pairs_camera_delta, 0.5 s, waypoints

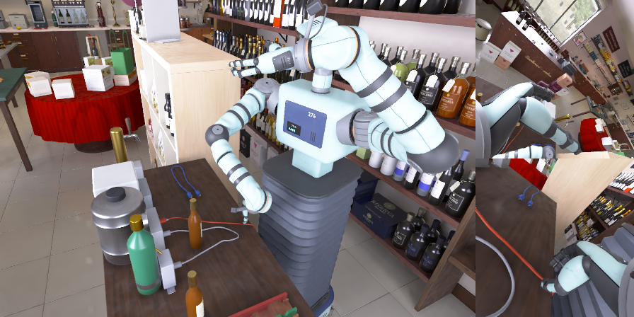R 26 235 1142, -14 84 52, -6 -53 84, 26, tips 13 20 104, 18 59 105, 3 58 105. L 30 -234 652, -49 -42 77, 79 -58 19, 81, tips 13 10 103, 18 -89 104, 3 -89 105. Base. Camera 822, 2 -86 -50

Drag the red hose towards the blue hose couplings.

R: position x=-22 y=+29 z=+15 rotation rx=+0.3 ry=-0.3 rz=-0.3 grip=-1 thumb thumb_x=+0 thumb_y=+0 thumb_z=+0 index index_x=+0 index_y=+0 index_z=+0 middle middle_x=+0 middle_y=+0 middle_z=+0 | L: position x=+0 y=+0 z=+0 rotation rx=-0.1 ry=+0.0 rz=+0.0
